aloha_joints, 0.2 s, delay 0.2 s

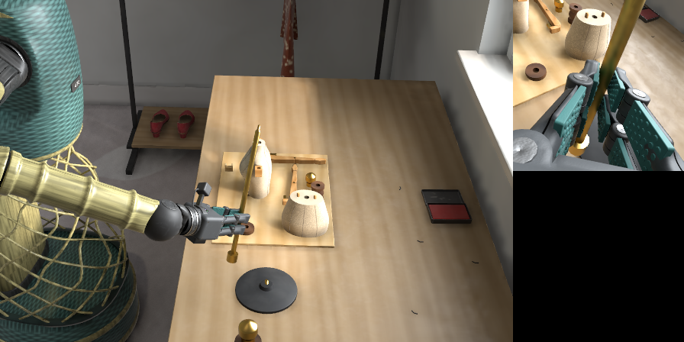R joints 142 66 14 104 6 -26 82, 762 -416 180, 54 69 -48, 79 -61 2, 11. Torso joints 576. Base. Camera 1038 -1629 1220, -15 80 -58, 98 20 1
[2.486, 1.159, 0.240, 1.821, 0.103, -0.462, 1.422, 0.10, 0.576, 0.000, 0.000, 0.000]

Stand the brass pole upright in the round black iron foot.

[2.180, 1.042, 0.383, 1.419, 0.357, -1.106, 1.089, 0.00, 0.575, 0.000, 0.000, -0.001]
